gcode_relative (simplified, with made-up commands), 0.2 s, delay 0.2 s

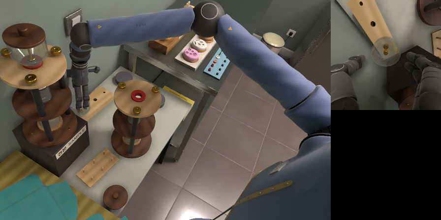R 967 91 909, 5 10 -99, -90 43 0, 109, tips 0 -67 177, 15 65 179, -15 65 178. Camera 298 517 1816, 29 -56 -77, -75 -64 18

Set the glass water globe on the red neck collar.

G91 G1 X0.4 Y-0.1 Z-17.2 A-0.4 B0.1 C0.0 S110.0
